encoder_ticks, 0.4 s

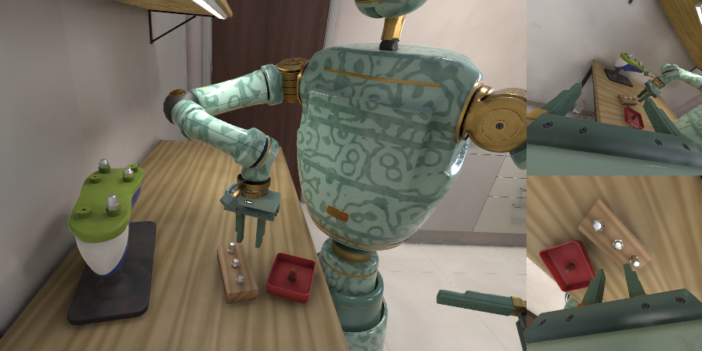R joints 81 33 -93 123 -142 105 33, 361 -99 83, 1 1 -100, 41 -91 -1, 34. L joints 4 66 -4 101 -51 64 -81, 457 302 202, 39 -91 -15, -81 -42 40, 110. Torso joints 317. Base. Camera 780 278 497, -70 -59 -41, -67 74 8
2970,2426,988,3445,432,3243,2421,34,2089,2795,1998,3200,1469,2772,1121,110,317,0,0,2048

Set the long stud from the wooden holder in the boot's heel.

2960,2503,1004,3445,431,3235,2450,34,2090,2795,1997,3200,1468,2772,1121,110,317,0,0,2048
